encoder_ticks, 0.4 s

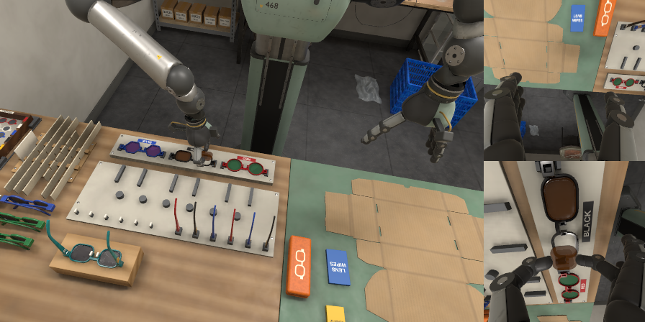R joints 81 51 -112 120 -59 -16 -25, 390 -193 38, 1 15 -99, -100 1 0, 32, tips 0 -26 129, 23 90 138, 0 24 130, -23 91 138. L joints 137 46 -131 113 -75 27 -121, 486 290 327, 0 0 -100, 0 -100 0, 126, tips 0 76 145, 23 -74 147, 0 -74 147, -23 -74 147. Torso joints 781. Base. Camera 991 -34 815, -61 -4 -79, -16 98 8
2964,2625,776,3409,1379,1864,1758,32,0,-26,129,23,90,138,0,24,130,-23,91,138,3611,2575,557,3332,1199,2353,667,126,0,76,145,23,-74,147,0,-74,147,-23,-74,147,781,0,0,2048

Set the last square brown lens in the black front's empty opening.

2945,2623,768,3396,1392,1851,1739,17,0,-25,128,23,90,138,0,21,129,-23,90,138,3611,2575,557,3333,1199,2353,668,126,0,76,145,23,-74,147,0,-74,147,-23,-74,147,781,0,0,2048
